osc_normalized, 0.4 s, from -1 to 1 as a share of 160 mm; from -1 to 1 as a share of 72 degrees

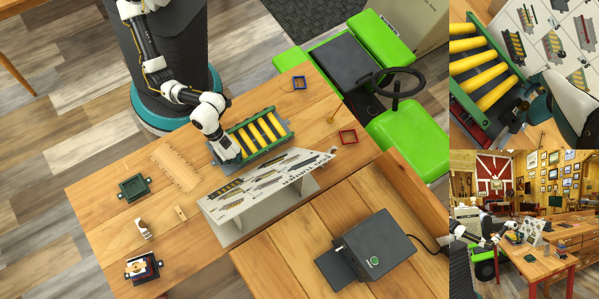R 615 -425 53, 0 0 -100, 99 -12 0, 33, tips 8 20 124, 23 68 126, 6 68 126, -10 40 66, -21 39 59. Base. Camera 818 -846 1315, -17 32 -93, 84 54 3

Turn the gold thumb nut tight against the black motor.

[-0.085, -0.233, -0.003, -0.001, 0.004, 0.077, 0.44, 0.000, -0.001, 0.000, 0.000, 0.000, 0.000, 0.000, 0.000, 0.000, 0.000, 0.000, 0.000, 0.000, 0.000, 0.000, 0.001, 0.002, 0.002]
